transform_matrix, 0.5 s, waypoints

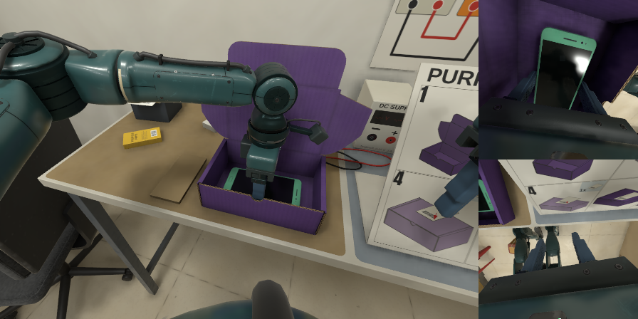R 295 -245 160, 0 0 -100, 0 -100 0, 50. L 419 -3 29, 0 0 -100, -99 16 0, 78. Base. Head 7 41. Camera 113 10 366, 75 9 -66, 12 -99 0
right matrix: 1.000 -0.002 0.003 0.295 -0.002 -1.000 -0.002 -0.245 0.003 0.002 -1.000 0.160; gripper: 0.050
left matrix: -0.162 -0.987 -0.002 0.419 -0.987 0.162 -0.001 -0.003 0.002 0.002 -1.000 0.029; gripper: 0.078
base: 0.000 0.000 0.000
head: 0.119 0.720

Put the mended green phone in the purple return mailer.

right matrix: 1.000 0.000 0.003 0.294 0.000 -1.000 -0.001 -0.246 0.003 0.001 -1.000 0.160
left matrix: -0.163 -0.987 -0.001 0.419 -0.987 0.163 -0.002 -0.003 0.002 0.001 -1.000 0.016; gripper: 0.069
